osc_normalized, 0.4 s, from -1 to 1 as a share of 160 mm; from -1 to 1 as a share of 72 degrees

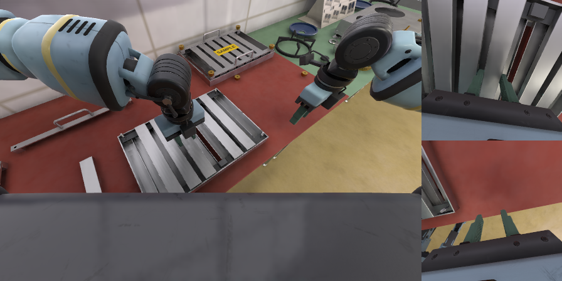R 473 -277 77, 0 1 -100, 58 -82 -1, 40. L 412 76 45, 4 3 -100, 57 -82 0, 36. Base. Head 0 60. Camera 190 0 419, 50 0 -87, 0 -100 0

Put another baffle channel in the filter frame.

[0.000, 0.000, 0.000, 0.000, 0.000, 0.000, 0.28, 0.001, 0.001, -0.037, -0.016, 0.019, 0.001, 0.51, 0.000, 0.000, 0.000, 0.000, 0.000]
